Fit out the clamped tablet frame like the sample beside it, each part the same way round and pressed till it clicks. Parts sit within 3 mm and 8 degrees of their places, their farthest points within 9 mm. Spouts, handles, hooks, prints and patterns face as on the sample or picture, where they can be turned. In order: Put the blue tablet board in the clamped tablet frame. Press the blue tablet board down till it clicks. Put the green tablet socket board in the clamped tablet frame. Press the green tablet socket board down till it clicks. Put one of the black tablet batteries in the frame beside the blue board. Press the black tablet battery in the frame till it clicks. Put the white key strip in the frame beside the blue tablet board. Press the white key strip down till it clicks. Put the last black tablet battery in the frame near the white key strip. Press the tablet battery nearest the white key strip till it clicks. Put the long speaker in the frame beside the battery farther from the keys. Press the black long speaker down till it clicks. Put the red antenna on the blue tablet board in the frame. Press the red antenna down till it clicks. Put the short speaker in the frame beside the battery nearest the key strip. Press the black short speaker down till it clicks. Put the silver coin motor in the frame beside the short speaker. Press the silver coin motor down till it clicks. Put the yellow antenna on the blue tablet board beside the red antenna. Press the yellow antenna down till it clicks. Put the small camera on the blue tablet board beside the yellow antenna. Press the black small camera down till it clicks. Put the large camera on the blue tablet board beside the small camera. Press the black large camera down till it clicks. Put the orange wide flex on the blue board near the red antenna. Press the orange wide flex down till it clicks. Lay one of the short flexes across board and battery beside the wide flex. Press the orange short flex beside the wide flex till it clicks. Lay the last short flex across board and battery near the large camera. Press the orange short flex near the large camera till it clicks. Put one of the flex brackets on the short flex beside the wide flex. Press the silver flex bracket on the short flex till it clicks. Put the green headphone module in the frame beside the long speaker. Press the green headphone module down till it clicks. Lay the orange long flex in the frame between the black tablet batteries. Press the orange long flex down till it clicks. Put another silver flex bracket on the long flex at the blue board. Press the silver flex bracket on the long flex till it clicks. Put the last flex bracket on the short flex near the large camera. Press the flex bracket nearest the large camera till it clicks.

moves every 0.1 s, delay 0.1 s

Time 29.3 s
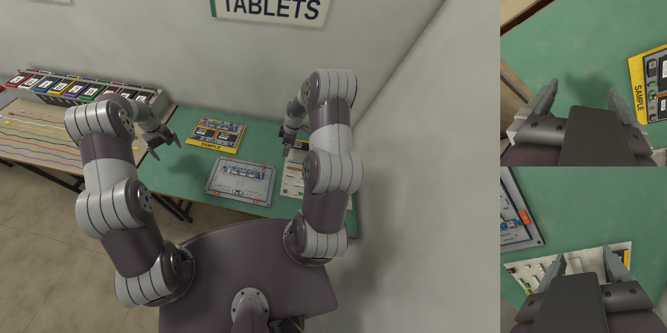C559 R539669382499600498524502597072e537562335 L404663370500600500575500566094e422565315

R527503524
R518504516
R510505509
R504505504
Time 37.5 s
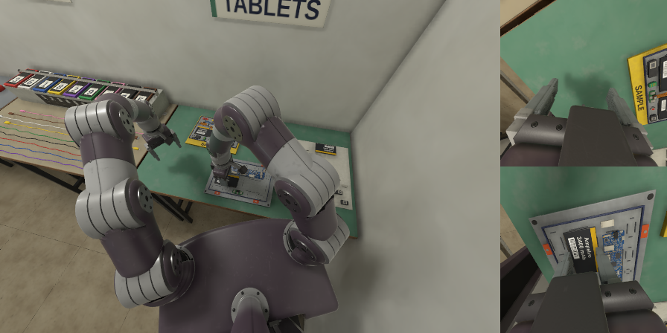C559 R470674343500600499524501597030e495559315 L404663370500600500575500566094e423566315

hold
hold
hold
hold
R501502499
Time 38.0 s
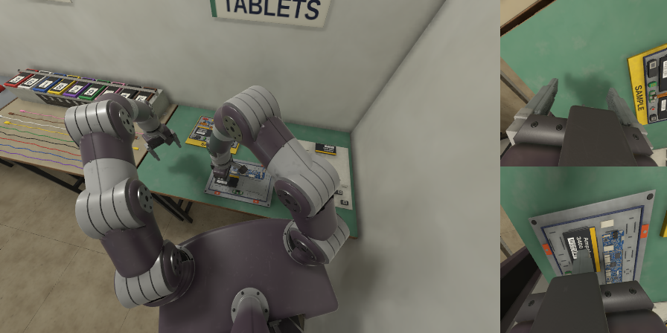C559 R470674343500600499524501597000e495559316 L404663370500600500575500566094e423566315

R502505498
R502508498
R503511497
R503513497500500500500
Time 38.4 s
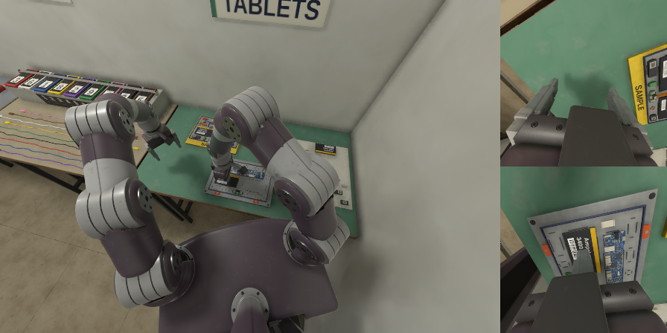C559 R470675343500600499524501597000e495560316 L404663370500600500575500566094e422566316

hold
hold
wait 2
R503508498
R502503499
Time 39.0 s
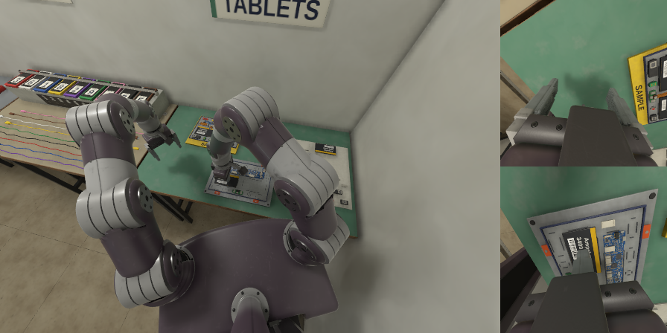C558 R470675344500600500524500597000e495560317 L404663370500600500575500566094e422566316

R501497499
R502492499500500500524
R506487500
R512486500
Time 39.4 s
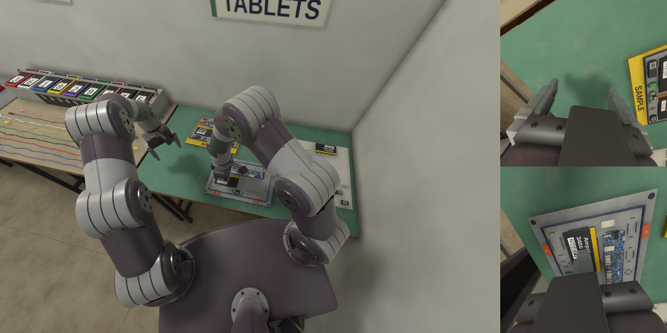C559 R470674343500600499524501597004e496559315 L404663370500600500575500566094e423566315

R523488501
R534490502
R547494503
R555497504
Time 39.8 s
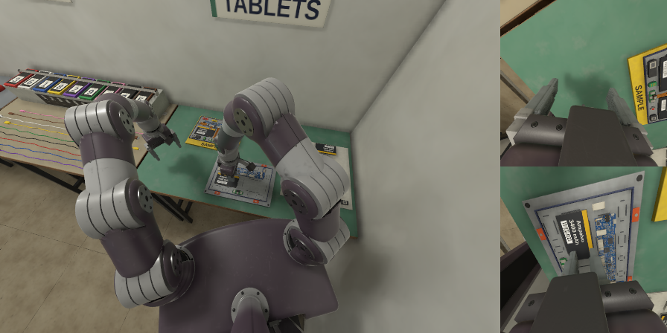C559 R479669343500600499524501597024e502554314 L404663370500600500575500566094e423566315

R559498504
R560499505
R561500505
R561500504
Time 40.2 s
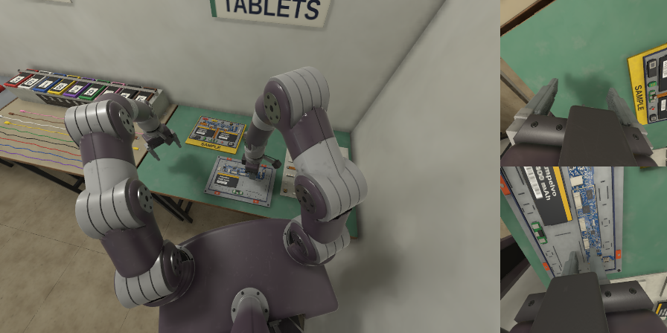C559 R502669345499600499524501597024e516550316 L404663370500600500575500566094e422566315

R561500504
R559500504
R551501503
R541503502
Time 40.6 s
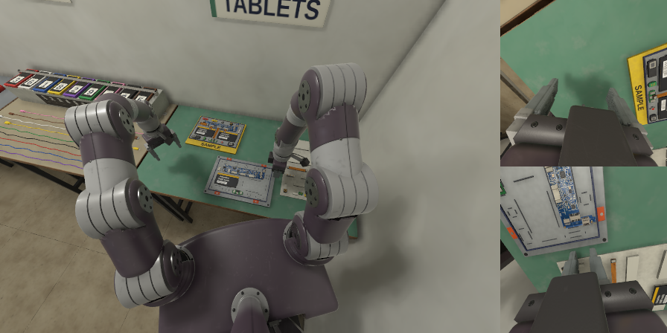C559 R527669347498600499524501597024e530549318 L404663370500600500575500566094e422566315

R529504502
R518505501
R509505500
R503505499
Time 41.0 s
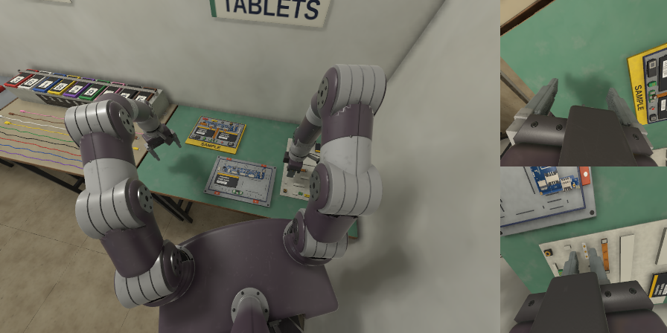C559 R539671348499600499524501597024e538551320 L404663370500600500575500566094e422566315

hold
hold
hold
hold
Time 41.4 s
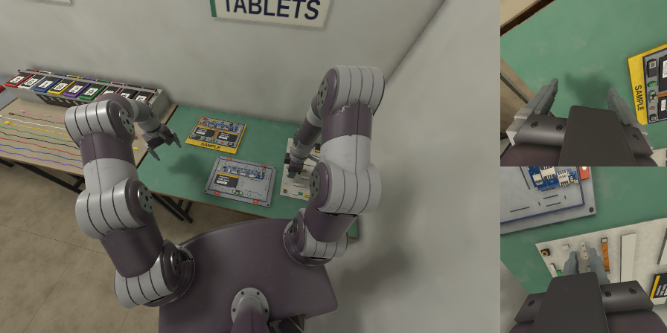C559 R540672348500600499524501597024e538552321 L404663370500600500575500566094e422566315

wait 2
R499500500
hold
R500499499
hold
R500500499
R500506499
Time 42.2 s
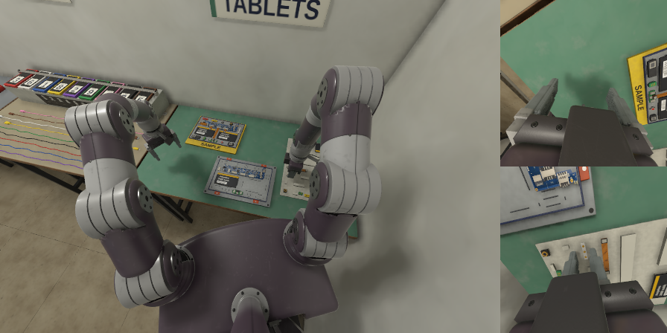C559 R540672348500600499524501597024e538552321 L404663370500600500575500566094e422566315

R500512500
R501512499
R501507499500500500482
R500502499
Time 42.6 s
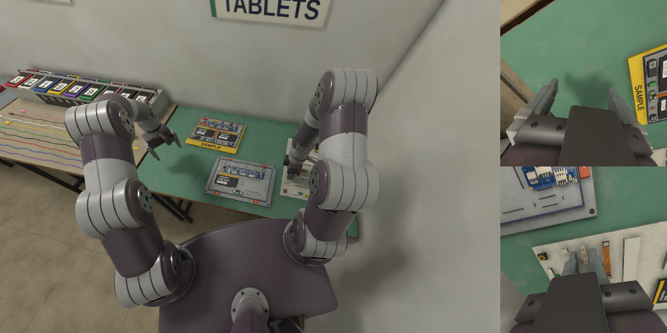C559 R540676348500600499524501597024e538554324 L404663370500600500575500566094e422566315

hold
hold
hold
hold
